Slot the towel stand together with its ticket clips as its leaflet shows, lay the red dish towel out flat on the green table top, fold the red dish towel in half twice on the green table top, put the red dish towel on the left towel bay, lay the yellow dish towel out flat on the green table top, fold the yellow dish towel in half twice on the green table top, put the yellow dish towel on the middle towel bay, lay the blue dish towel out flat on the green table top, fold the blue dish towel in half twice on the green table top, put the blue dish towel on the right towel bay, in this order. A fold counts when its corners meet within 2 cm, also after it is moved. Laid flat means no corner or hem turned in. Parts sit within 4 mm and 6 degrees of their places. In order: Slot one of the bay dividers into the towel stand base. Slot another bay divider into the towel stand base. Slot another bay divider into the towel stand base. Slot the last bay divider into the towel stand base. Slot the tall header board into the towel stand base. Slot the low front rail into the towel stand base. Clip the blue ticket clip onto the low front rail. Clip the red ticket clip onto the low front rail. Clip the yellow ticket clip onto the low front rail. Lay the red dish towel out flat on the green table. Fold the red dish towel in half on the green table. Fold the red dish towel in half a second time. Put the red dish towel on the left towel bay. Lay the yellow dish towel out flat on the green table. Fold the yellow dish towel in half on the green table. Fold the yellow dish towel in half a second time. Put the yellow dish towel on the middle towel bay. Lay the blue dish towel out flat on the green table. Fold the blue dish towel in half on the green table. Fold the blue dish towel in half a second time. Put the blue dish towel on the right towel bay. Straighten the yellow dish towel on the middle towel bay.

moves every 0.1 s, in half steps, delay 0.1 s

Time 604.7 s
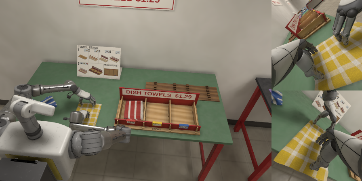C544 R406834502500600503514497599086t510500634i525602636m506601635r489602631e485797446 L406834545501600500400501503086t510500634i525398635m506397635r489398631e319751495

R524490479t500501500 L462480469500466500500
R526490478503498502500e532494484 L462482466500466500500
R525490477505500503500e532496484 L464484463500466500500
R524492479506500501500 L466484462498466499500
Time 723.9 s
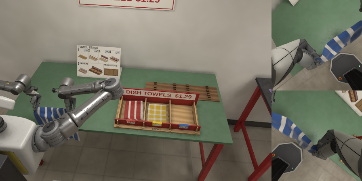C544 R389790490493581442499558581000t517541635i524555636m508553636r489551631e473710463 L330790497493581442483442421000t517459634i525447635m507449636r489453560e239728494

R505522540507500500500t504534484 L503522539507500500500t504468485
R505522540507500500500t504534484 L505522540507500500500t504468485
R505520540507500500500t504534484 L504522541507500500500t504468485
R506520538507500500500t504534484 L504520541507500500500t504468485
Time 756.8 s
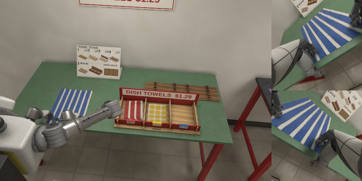C544 R390838497499600490512510599070t512508634i524594635m506594635r489594631e470754463 L339838502499599490489490401069t512492634i525407635m507406635r489405631e248771487

hold
R499502495 L499502497
R498502492i501499500 L497502494
R498502487 L495502488
R497504482 L494502483
R492504477 L493502475
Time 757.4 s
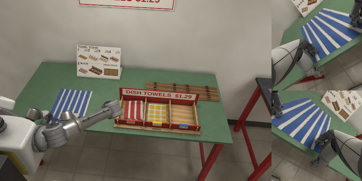C544 R390838495499600490512510599070t512508634i525594635m507594635r489594631e470754463 L338838501499599490489490401069t512492634i525407635m507406635r489405631e248772487

R491502472 L491502472m499501500
R492502470 L491500472
R491502472 L491500472
R491502472 L491502472m500501500
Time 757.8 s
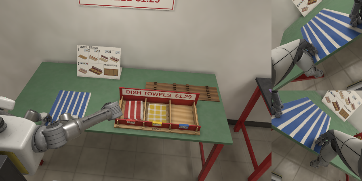C544 R388838490499600491512510599070t512508634i525594635m507594635r489594631e470757462 L337838496499599490489490401069t512492634i525407635m506406635r489405631e247774485

R493502473 L491502472
R495502476 L493504475
R496502484 L496502484
R497502489 L497502489
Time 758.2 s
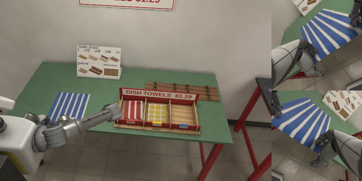C544 R387838485499600490512510599070t512508634i525594635m507594635r489594631e469759461 L336838491499600490489490401069t512492634i525406635m506407635r489405631e246776483

Ri499499501m500500501 L497502494
hold
Lm501501500
R499502497i500499500
hold
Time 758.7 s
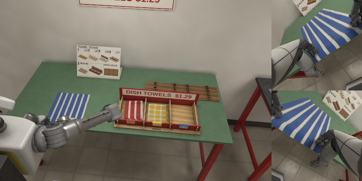C544 R387838485499600491512510599070t512508634i525594636m506594636r489594631e469760461 L335838490499599490489490401069t512492634i525406635m507407635r489405631e245776483

R500500496500500500500i500499499 L499500497502500501500m500500501
R501496494502500501500 L498496496504500500500
R501492494506500501500 L499492495507500500500
R501490491513500501500i500501500 L497490494513500498500
R501492489519498499500m500500499 L496492491519500495500
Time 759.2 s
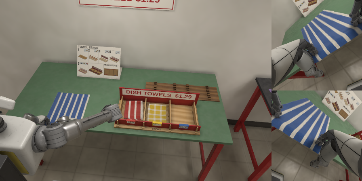C544 R387838484499600492512508599069t512508634i525592635m507594636r489594631e470760460 L335838490499600492489492401069t512492634i525407635m507407636r489405631e246777482

R504494489523498500500e500522484 L493494492525500493500
R504500489530500501500e500530479 L494500490527502493500m500500499
R502504488534500501500e501538475 L493502492531502490500
R503506486534498501500e500538472 L492506491532502488500
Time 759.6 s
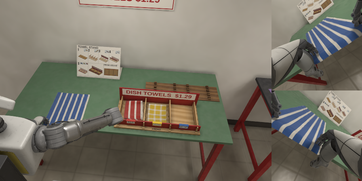C544 R388836483498599510511490599069t512508634i525593635m507594635r489594631e471765456 L334836489503599510488510401069t512492634i525407635m507407636r489405631e244781479

R505504487534498501500e502536473 L493506489532502488500e491520479
R504506489533498503500e499534474 L493506489531502490500e495520481
R504508489533498503500e497534477 L492506491531502490500e498520480
R504508489534498501500e494534474 L492508491531502490500e498520480
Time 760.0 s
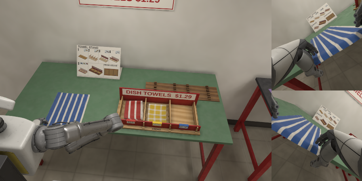C544 R389837482496594534510466594070t512508634i525593635m507594635r489594631e471773451 L333837488511594533488534407069t512492634i525407635m507407635r489405631e242786474

R503508490534498501500e499540462 L492508493534502489500e499518481
R504508493534498501500e501538459 L493508496534504489500e502516485
R505510496534496501500e497534466 L495510497531504490500e501518482
R504512498534496501500e497532466 L496512500530504492500e495524472
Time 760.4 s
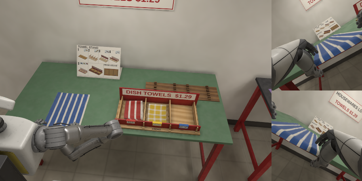C544 R390838481494582556509444582070t512508634i525593635m507594635r489594631e470781443 L332838488518582555490557418069t512492634i525407635m507407635r489405631e242790470

R504512498532496500500e495532465 L496512500530504492500e494526467
R504512498532496500500e493530473 L494512499533504491500e498524471
R504512500532496500500e491528472 L496512500533506491500e498524471
R504512500532496500500e490528473 L496512502530506492500e500522472
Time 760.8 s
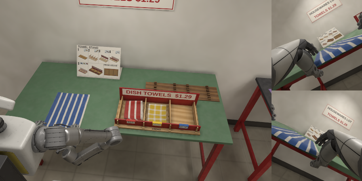C544 R391840481492566575507426566070t512508634i525593635m507594635r489594631e469788436 L331840488524566571492575434069t512492634i525407635m507407635r489405631e242795464

R503510502528496500500e488522481 L495510504527504493500
R503508506523496500500e490516490 L498508508522502494500
R504504514516498500500e493510492 L499506513514502496500
R503502518509500501500e498508492 L502502517508502498500
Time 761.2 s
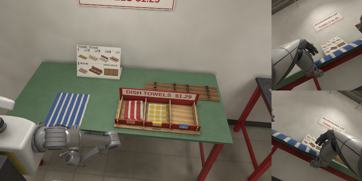C544 R391842483489549587506413549070t512508634i525593635m507594635r489594631e467793432 L331842490529548582494587451069t512492634i525407635m507407635r489405631e243799460

R502500520504500500500e500504496 L501500519505500499500
R502500520503500499500 L502500520
R503500518504500498500 L502498520503500499500
R502500517 L502498517504500500500
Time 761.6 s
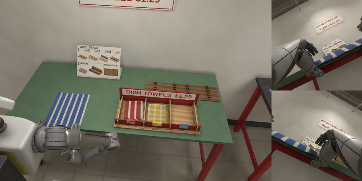C544 R392842487489544589506411545070t512508634i525593635m507594635r489594631e467795431 L331842494531544584495589455069t512492634i525407635m507407635r489405631e244799461

R501498514503500499500 L501498514
R501498510 L501500510
R500498504502500501500 L499500506501500498500
L499498502
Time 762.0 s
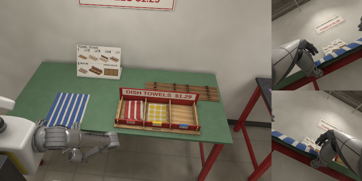C544 R393842491490543590505410543070t512508634i525593635m507594635r489594631e466794432 L332842498531543585494590457069t512492634i525407635m507407635r489405631e245798462

hold
hold
R499498497501500498500i500499500m500499500r500499500 L499498497502500501500i500501500m500501500r500501500
Rt501503500i500495500m500496500r500496500 L500498496t501497500i500505500m500504500r500504500
R499498497503500499500t501504500m500495500r500495500 L500498496t501496500m500505500r500505500
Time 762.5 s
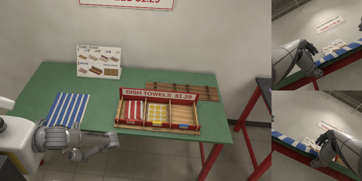C544 R392842491490542590505410543069t512508634i525593635m507594635r489594631e466794432 L332842498531542586495590458069t512492634i525407635m507407635r489405631e245798462

R500496496i500495500m500495500r500495500 Li500505500m500505500r500505500
R499496495t501504500i500495500m500495500r500495500 L498496496t501496500i500505500m500505500r500505500
Rt501504500i500495500m500495500r500495500 L499496495t501496500i500505500m500505500r500505500
R499498497t501504500i500495500m500495500r500495500 Lt501496500i500505500m500505500r500505500
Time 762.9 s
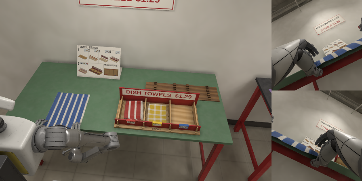C544 R392842491490541591505409542059t512512634i525587635m506588635r489588631e466795432 L332842498531542586495591458059t512488634i525413635m507413635r489411631e245798462

R500496496t501504500i500495500m500495500r500495500 L500496496t501496500i500505500m500505500r500505500
Rt501504500i500495500m500495500r500495500 Lt501496500i500505500m500505500r500505500
R499498495t501504500i500495500m500495500r500495500 L498496496t501496500i500505500m500505500r500505500
R498498496t501504500i500495500m500495500r500495500 L499496495t501496500i500505500m500504500r500505500
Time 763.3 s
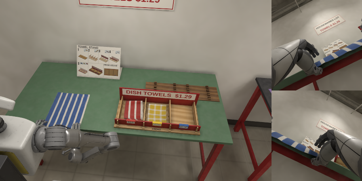C544 R392841490490541591505409542048t513517634i525581635m506581635r489582632e466794432 L332841497531542586495591458048t513483634i525419635m507419635r489418631e245798462

R499496497t501504500i500495500m500496500r500495500 Lt501496500i500505500m500504500r500505500
R499496497t501504500i500495500m500495500r500495500 Lt501496500i500505500m500504500r500505500
R500496496t501504500i500495500m500496500r500495500 L499496497t501496500i500505500m500504500r500505500
Rt501504500i500495500m500496500r500495500 L500496496t501496500i500505500m500504500r500505500
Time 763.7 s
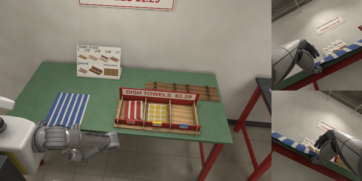C544 R392841490490541591505409542038t514522634i525575635m506576635r489576632e466794432 L332841497531542586495591458037t514478634i525425635m507424635r489424631e244798462

R499496497t501504500i500495500m500496500r500495500 L499496495t501496500i500505500m500504500r500505500
R498496496t501504500i500495500m500496500r500494500 Lt501496500i500505500m500504500r500505500
R499496495t501504500i500495500m500496500r500494500 L499498497t501496500i500505500m500504500r500505500
Rt501504500i500495500m500495500r500494500 L500498496t501496500i500505500m500504500r500505500
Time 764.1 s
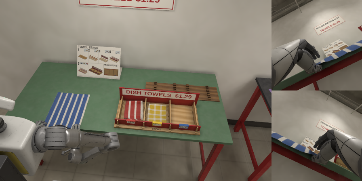C544 R392840489490541591505409542027t515526634i525568635m506570635r489569632e466794431 L331840496531542586495591458027t515474634i525432635m507429635r489430631e244798462

Rt501504500i500495500m500496500r500494500 L500496496t501496500i500505500m500504500r500505500e496504491
R499496497t501504500i500495500m500495500r500494500 L499496495t501496500i500505500m500504500r500505500e493506484
R499496495t501504500i500495500m500495500r500494500 Lt501496500i500505500m500504500r500506500e493506484
Rt501504500i500494500m500495500r500494500 L499498497t501496500i500506500m500505500r500506500
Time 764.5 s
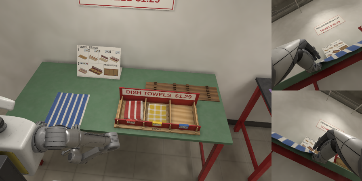C544 R392840489490541591505409542017t515531634i525562636m506565635r489562632e467794431 L332840496531541586495591458017t515469634i525438636m507434635r489436632e243799460

Rt501504500i500494500m500495500r500494500 Lt501496500i500506500m500505500r500506500
Rt501504500i500494500m500495500r500494500 Lt501496500i500506499m500505500r500506500
Rt501504500i500494499m500495500r500495500 Lt501496500i500506499m500505500r500506500
Rt501504500i500495499m500495500 Lt501496500i500505499m500505500r500505500
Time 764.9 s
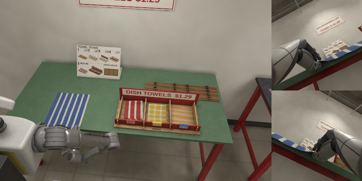C544 R392840488490541591505409542006t516536634i525556636m506559635r489555632e467794431 L332840495531542586495591458006t516464634i525444636m507440635r489443632e243799459

Rt501504500m500495500 Lt501496500m500505500
Rt501505500m500495500 Lt501495500m500505500
Rt501506500 Lt501494500m500505500
Rt501507500 Lt500497499m500502499
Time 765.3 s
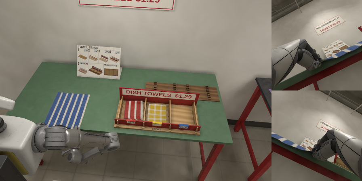C544 R392840488490541591505409542000t516537635i525553635m506554636r489552632e467794431 L331840495531542586495591458000t516462635i526447635m507445636r489448632e243799459

Rt501507498i499497499m500497498 Lt501489497i498506498m499504498
Rt502515495i498492497m500494497 Lt502481494i497510496m499506497
Rt503523492i496487495m499491496 Lt503476491i496513494m499508496
R500496500t503525491i496487495m499491496 Lt503476491
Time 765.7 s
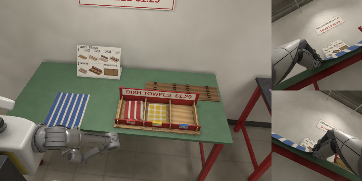C544 R392840488490541591505409542000t516539635i526553635m507554636r489552632e467794431 L332840495531542586495591458000t517461635i526447635m506446636r489448632e243799459

R500494500t503524491 L498496499t503477491
R500492500498500499500t503524491 L500490500t502478492
R500488500497500501500t503524491 L500486500t502478492
R499484502t503524491 L499484502497500501500t502481494i495511496m500506497
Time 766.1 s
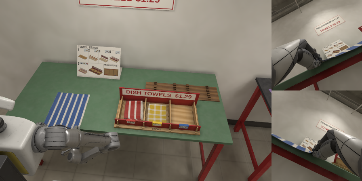C544 R392839489490542590505410542000t517539635i525553635m507553637r489552632e467794431 L332839495531542586495591458000t517460635i527447635m506447636r489448632e242799459

R501482503497500501500t503524491 L500482504t502480493i495512495
R501480503t503524491e509484512 L500480504t501486496i496509497m500505498
R499480502t503524491 L499480502498500499500t501489497i497508497m499504498
R499480506497500501500t503524491 L500480504496500500500t501489496
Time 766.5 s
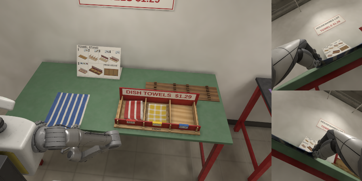C544 R392836489490543589505410544000t517539635i525553635m507553637r489552632e469791432 L332836496531543585494590457000t517460635i527446636m507446636r489448632e241797460

R499476509495500501500t503524491 L500478507496500500500t501488496
R502474513493500500500t503524491 L500474512495500501500t501488496
R502472517490498501500t503524491 L501472519490500501500t501488496
R500470523487498502500t503524491 L502470524487500502500t501488496
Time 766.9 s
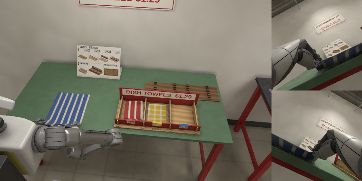C544 R392831492489548587505413548000t517539635i525553635m507553637r489552632e471788434 L332831499530547583494588452000t517461635i526447635m506447636r489448632e239794462

R501466526487500502500t503524491 L501468526486500501500t501488496e489470524
R501466526486500501500t503524491 L501466526486500501500t501488496
R502466529485500503500t503524491 L501466526486500501500t501488496
R502468529485500503500t503524491e513464521 L502466529485500503500t501487496
